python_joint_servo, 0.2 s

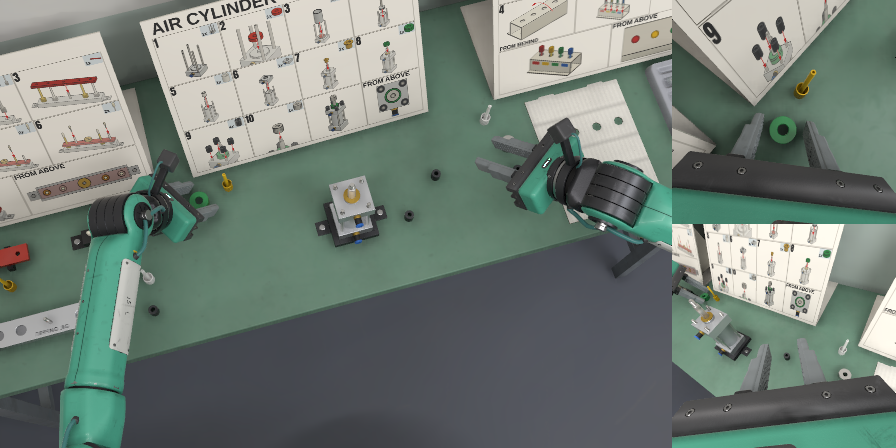R joints 62 52 -60 110 -122 49 21, 684 -183 191, 67 48 -57, 59 -81 1, 32. L joints 68 36 -71 57 -82 59 -48, 803 262 21, 30 -49 -82, -86 -51 0, 48. Torso joints 591. Camera 291 169 1373, 29 -8 -95, -28 -96 0
right.servo_j([1.075, 0.913, -1.040, 1.926, -2.121, 0.864, 0.363])
right.gripper.move(0.032)
left.servo_j([1.188, 0.626, -1.242, 1.001, -1.439, 1.028, -0.837])
left.gripper.move(0.048)
torso.move(0.591)

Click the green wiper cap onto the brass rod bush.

left.servo_j([1.189, 0.625, -1.242, 0.999, -1.438, 1.030, -0.838])
left.gripper.move(0.011)
